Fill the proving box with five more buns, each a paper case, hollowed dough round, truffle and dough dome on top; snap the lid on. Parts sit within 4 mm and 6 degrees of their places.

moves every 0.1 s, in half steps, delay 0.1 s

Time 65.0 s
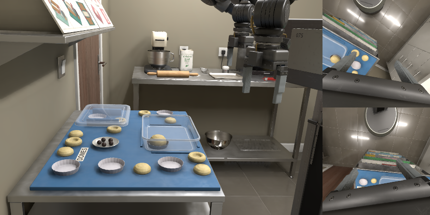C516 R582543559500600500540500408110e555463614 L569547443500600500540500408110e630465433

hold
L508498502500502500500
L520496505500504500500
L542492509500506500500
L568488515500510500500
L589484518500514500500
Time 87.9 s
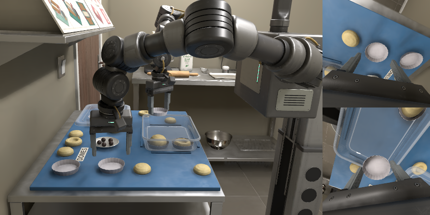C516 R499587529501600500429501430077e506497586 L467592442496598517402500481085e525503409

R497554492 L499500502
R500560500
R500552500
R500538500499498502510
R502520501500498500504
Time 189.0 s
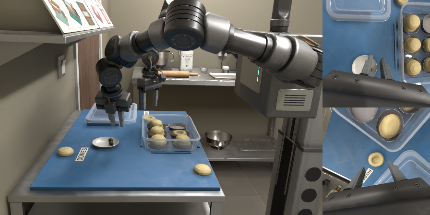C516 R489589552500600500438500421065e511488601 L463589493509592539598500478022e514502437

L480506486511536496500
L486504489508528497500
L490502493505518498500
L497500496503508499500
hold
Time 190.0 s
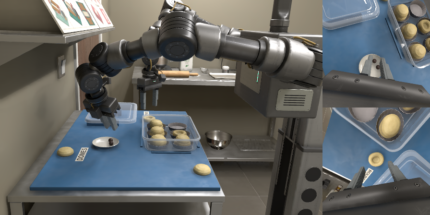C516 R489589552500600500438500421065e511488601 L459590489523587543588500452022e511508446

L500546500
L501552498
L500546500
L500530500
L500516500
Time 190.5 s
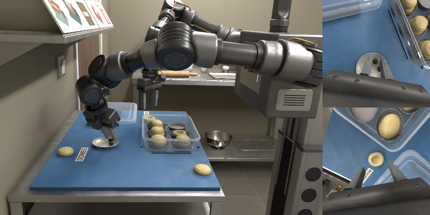C516 R489589552500600500438500421065e511488601 L459600489523587543588500452022e510515447

hold
hold
hold
L500500500500500500497
hold
hold
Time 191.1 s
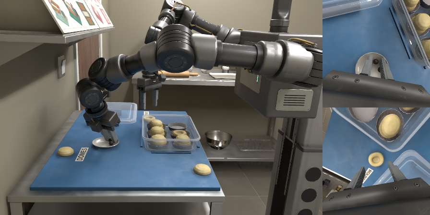C516 R489589552500600500438500421065e511488601 L459602489523587543588500452022e510516447

L500500500500500500497
hold
L500500500500500500497
hold
hold
L500490500
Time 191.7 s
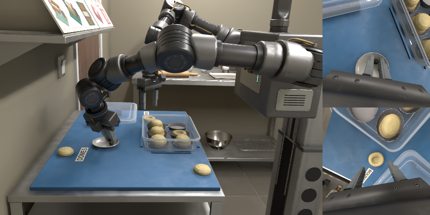C516 R489589552500600500438500421065e511488601 L459602489523587543588500452015e510517448

L502474501
L512452503
L531434508
L557432516
L585446526
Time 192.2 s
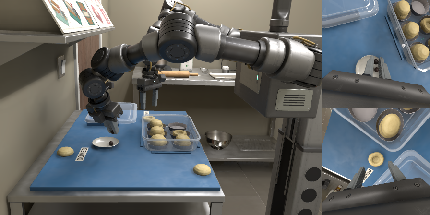C516 R489589552500600500438500421065e511488601 L462592490523587543588500452014e511509445

L606468533
L614486535
L618498537
L616500536
L618500537
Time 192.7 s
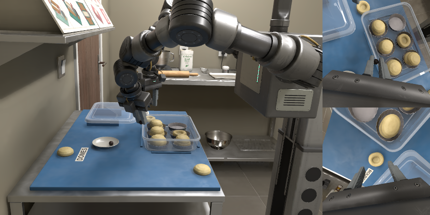C516 R489589552500600500438500421065e511488601 L488587498523588543588500452014e517498429

L618500537
L614500535
L608500534
L587508526
L559520520
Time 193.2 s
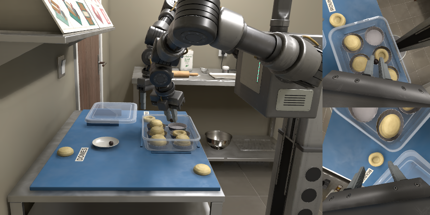C516 R489589552500600500438500421065e511488601 L515587507523588543588500452014e519497423

L534536512
L513546504
L503548499
L500542500
L500528500500500500507
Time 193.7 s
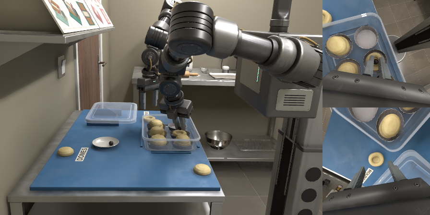C516 R489589552500600500438500421065e511488601 L521596509523587543588500452014e517503425

hold
hold
hold
hold
hold
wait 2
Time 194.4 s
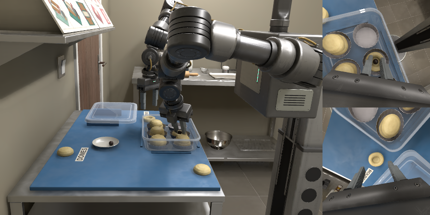C516 R489589552500600500438500421065e511488601 L521598509523587543588500452021e516506425

hold
hold
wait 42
R500526500 L500484500
R500552500 L498466499500498500500
R502570501 L490448497500492500500
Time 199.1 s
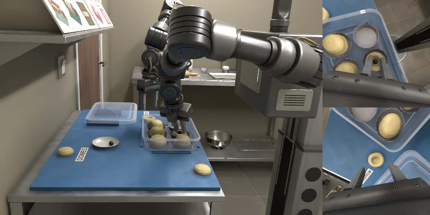C516 R489591552500600500438501421065e510488601 L521597509523587543588500452021e516506425

R502566501 L478446494499484502500
R502550501 L464458487497474501500
R500532500499500502481 L453478482497466501500e515480478
R498514499 L445492480496460500500
L443498479496456500500
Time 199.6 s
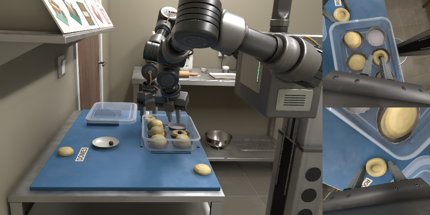C516 R489604552500600500438500421065e506498600 L514587506514588545595500470021e520499421

L443500479495456502500
L444502478497456501500
L442500477497456501500
L442500477496456500500
L444500478496456500500
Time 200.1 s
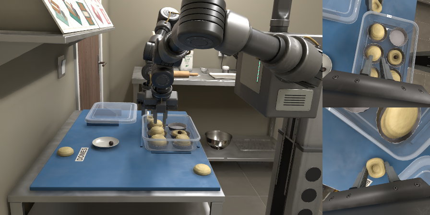C516 R489604552500600500438500421047e506499600 L500587501497590544600500507021e522499417

R502498501 L443500479496456500500
R502482501 L442502477496456500500
R501462498 L442500477496458500500e497492512
R505436494 L445500476496456498500
R514422489 L445498476496456498500
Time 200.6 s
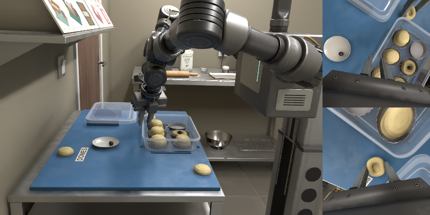C516 R489600552500600500438500421047e507496600 L486588495483591537591500542021e521499417

R535424474 L446500474496456498500
R550440460 L446500474496458498500
R564466446e512466461 L446500474496458498500
R571486441 L446500474496456498500
R576498439 L445502476496456498500
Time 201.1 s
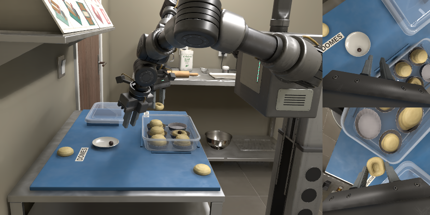C516 R499586544499600500438500421047e511485597 L472588489473593527570500572021e520498421

R577500437 L447504477497456496500
R573502442 L450508476497458496500
R565504447 L453510477497462496500
R548518461 L464510483498470499500
R529534476 L477508489498480499500e493502519
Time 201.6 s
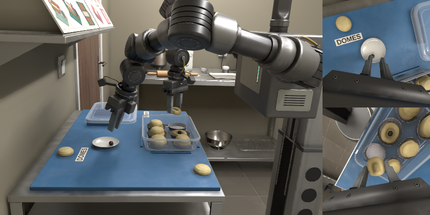C516 R517586530499600500438500421046e511484583 L460589483469594515541499591021e517500427

R514550489
R506556496
R500550500
R500536500500500500513
R500520500
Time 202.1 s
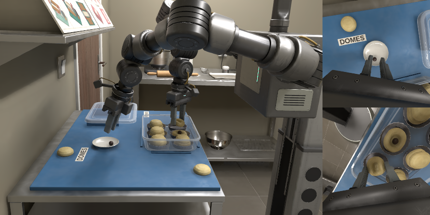C516 R519598528500600500438500422046e508492577 L458590482468594512535500594021e516501430

hold
hold
L500500500
hold
hold
R500482500e507480503 L500520500
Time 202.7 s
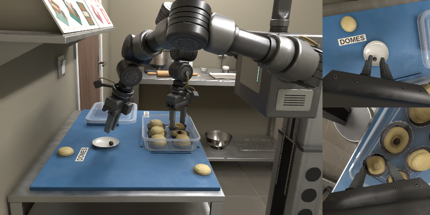C516 R519599528500600500438500421059e507494576 L458590482468594512536500593021e516501430

R499466502e511466510 L500540500
R494450508498506499500e515458525 L502554501
R485446517499516497497 L500550500500500500497
R473460529499528497500 L499538502
R464480538499536497500 L499524502500500500496
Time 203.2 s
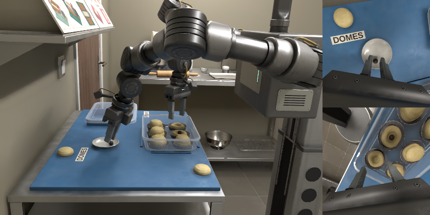C516 R517590530501600500433500426059e510487580 L458600482468594512536500593021e514506430

R459494544496540498497 L500512500
R455498547496542498500 L500504500500500500497
R455500547496544498497
R456500545496544498500 L502500501
R456500545496544498497
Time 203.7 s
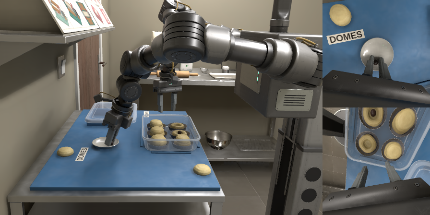C516 R507588540502600497412500453050e510488595 L458602482468594512536500593015e514509431

R456500545498542499500
R455500547498542499497 L500500500
R456500545496542500500e509506546
R456500545496544500497
R456500545496544500500 L500496500
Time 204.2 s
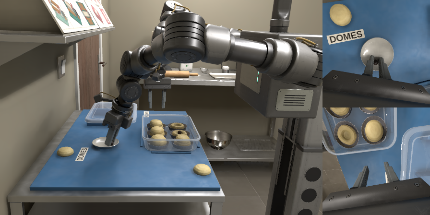C516 R496588551501600493401500487041e511490608 L458602482468594512536500593015e514509431

R456502545497544501497 L502482501
R455504547497542501500 L503464504
R455504547497542501500 L516442512502504501500
R453502546497542501500 L534428525500510500500
R454502544496544503500 L560438547500516500500
